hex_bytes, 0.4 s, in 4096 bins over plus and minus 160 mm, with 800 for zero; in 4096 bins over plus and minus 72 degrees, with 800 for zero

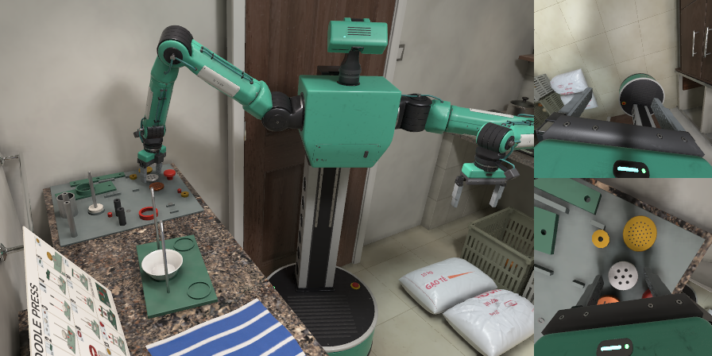R -433 780 1441, -16 98 9, 47 -1 89, 75. L 640 625 1045, 0 100 0, -100 0 -7, 110. Base. Camera 814, 2 47 88, 100 -3 0

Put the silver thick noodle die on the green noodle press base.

8017FE802800800800D70800800800800800800000800800800
